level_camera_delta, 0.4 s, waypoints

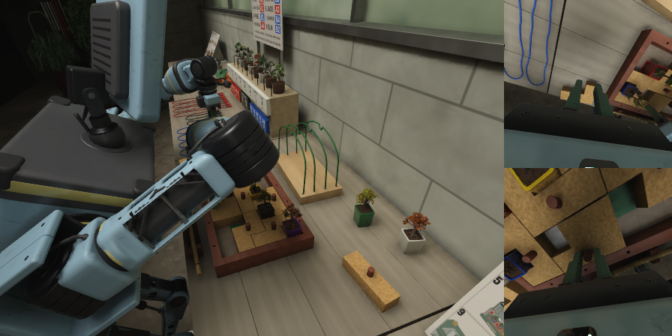R -159 536 619, 0 100 0, 4 0 -100, 23. L -180 410 931, 1 100 -2, 42 -2 -91, 23. Base. Camera 601, -4 56 83, 100 8 0

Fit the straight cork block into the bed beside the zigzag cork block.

R516462490500485500511 B500500500
